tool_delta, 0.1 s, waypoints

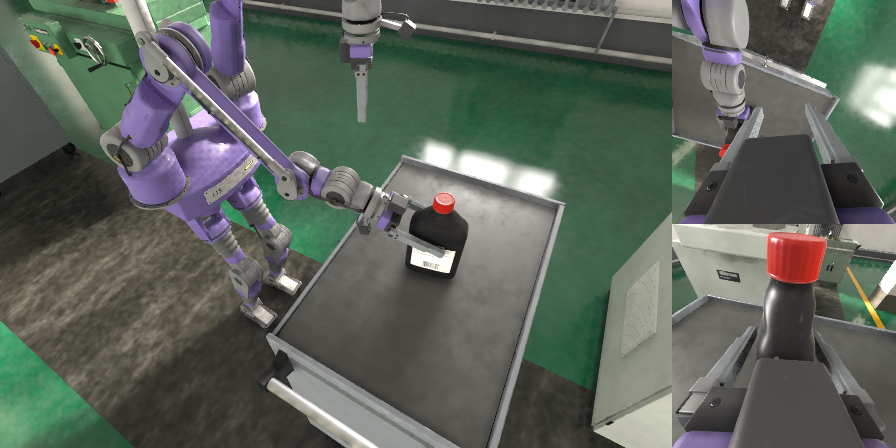R 183 600 484, 88 34 -33, -35 0 -94, 80. L 28 401 684, 0 100 0, 10 0 100, 63. Camera 1542, -5 75 66, 100 7 0

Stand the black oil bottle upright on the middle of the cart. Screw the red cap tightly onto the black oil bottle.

R493500471499500500500 L500500500500500499500
